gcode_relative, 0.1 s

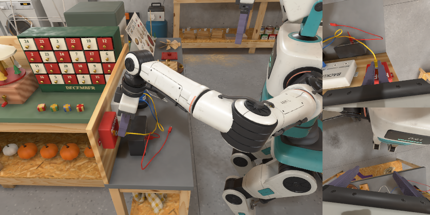R 281 -116 368, 0 0 -100, 0 100 0, 128. L 555 442 204, 29 11 -95, -36 93 0, 12. Base. Camera 225 845 696, 33 -71 -62, -92 -40 -2

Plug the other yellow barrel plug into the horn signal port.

T2 G91 G1 X2.2 Y0.2 Z0.1 A0.0 B0.0 C0.0 S0.0
